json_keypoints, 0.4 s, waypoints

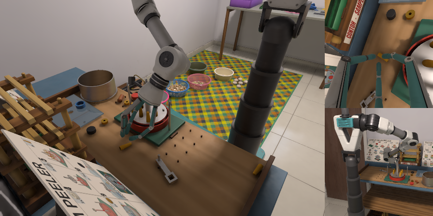R 567 -255 72, 54 -23 -81, -81 13 -57, 21, tips 0 -17 199, 15 8 199, -15 8 200. Base. Camera 866 172 567, -60 -53 -60, -65 76 -2
{"arm": {"points": [502.6, -226.6, 169.8, 583.6, -257.2, 84.3, 550.2, -251.9, 60.7], "thumb": [0.0, -17.1, 199.1], "index": [14.7, 8.4, 199.3], "middle": [-14.8, 8.4, 199.5]}, "base": [0.0, 0.0, 0.000]}

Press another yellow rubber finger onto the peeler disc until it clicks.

{"arm": {"points": [511.1, -230.3, 136.0, 591.8, -260.8, 50.1, 558.6, -255.2, 26.8], "thumb": [0.0, -17.2, 199.0], "index": [14.8, 8.5, 199.2], "middle": [-15.1, 8.4, 199.4]}, "base": [0.2, -0.1, 0.000]}
